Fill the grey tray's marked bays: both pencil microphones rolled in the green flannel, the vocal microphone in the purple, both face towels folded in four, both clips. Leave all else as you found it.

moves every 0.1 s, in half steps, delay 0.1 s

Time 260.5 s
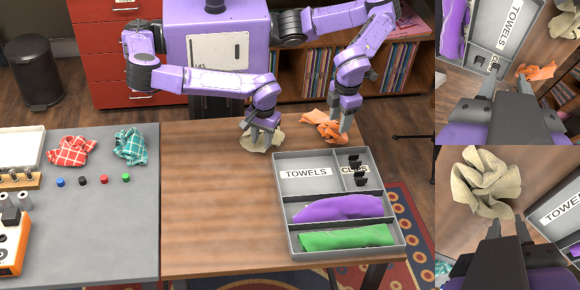C546 R528779522500600500588500452033e445713524 L581750512500600501466499594046e619702584

R500540498500468500500
R500538498500472500500
R500532498500480500500
R500520498500488500500
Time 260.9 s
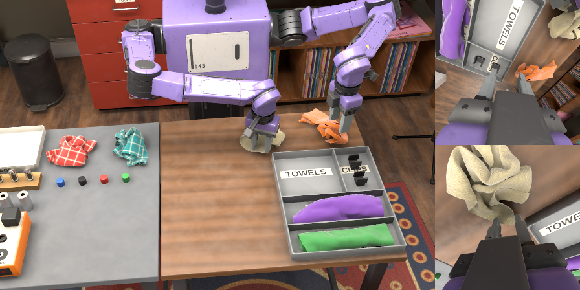C546 R528785522500600500595500469033e445718523 L581750512500600501466499594046e619702584

hold
hold
hold
R503502496500500500494
R505502497
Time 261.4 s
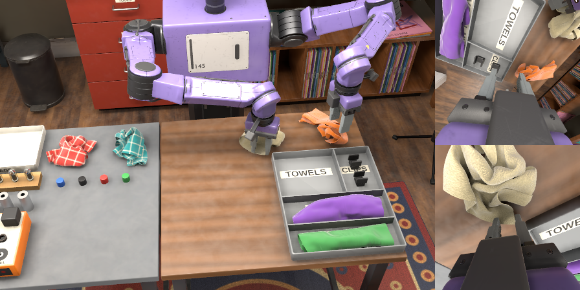C546 R528786522500600500596500472033e445719522 L581750512500600501466499594046e619702584

hold
R505502497500500500494
hold
R505502497500500500494
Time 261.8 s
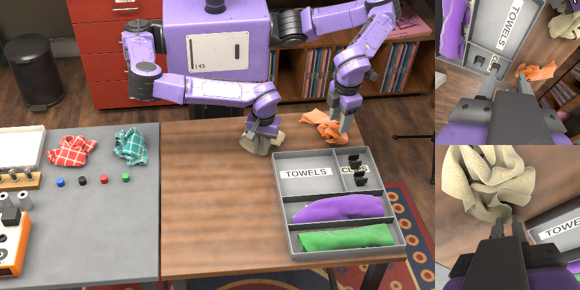C546 R528786522500600500596500472021e446719522 L581750512500600501466499594046e619702584

hold
R505504497500500500495
R505504497
R505504497500500498497
